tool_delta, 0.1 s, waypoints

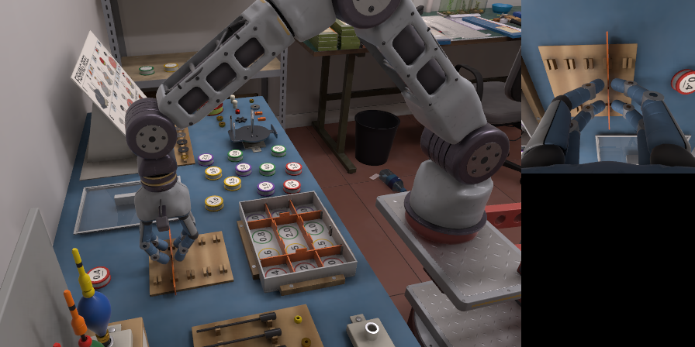R -170 543 583, 1 100 0, -97 1 -24, 9, tips 18 -12 147, 18 12 146, -18 13 147, -18 -13 146. Camera 583, 0 54 84, 100 0 0

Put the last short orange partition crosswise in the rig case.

R500499509499500501498t500502500i500500500m500498500r500501500
